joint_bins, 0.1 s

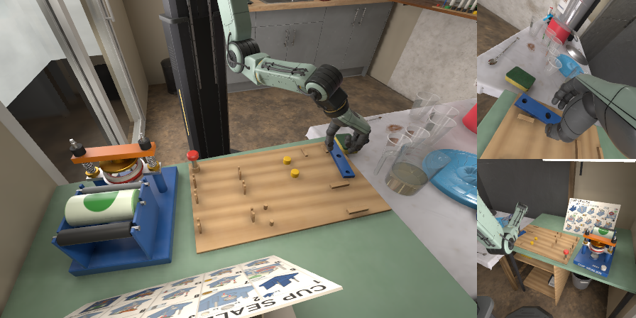R joints 2 14 87 30 -80 -55, 614 89 845, -1 -1 -100, 60 80 -1, 46, tips 19 24 149, 31 89 150, 8 89 150, -13 48 79. Torso joints 720. Camera 851 -519 1328, -57 44 -69, 62 79 -1

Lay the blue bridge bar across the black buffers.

128 129 127 128 128 127 101 128 128 128 128 128 128 128 128 128 128 128 128 128
